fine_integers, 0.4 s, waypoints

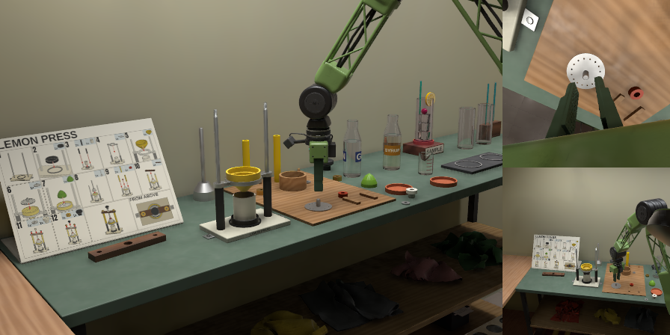R 723 76 57, 0 0 -100, 33 -95 0, 27. Base. Camera 239 1569 536, 40 -88 -25, -91 -41 -3
72306,7624,5711,-30980,-5176,-37,2718,0,0,0

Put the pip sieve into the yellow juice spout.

72329,7677,941,-30979,-5176,-38,2718,7,4,1
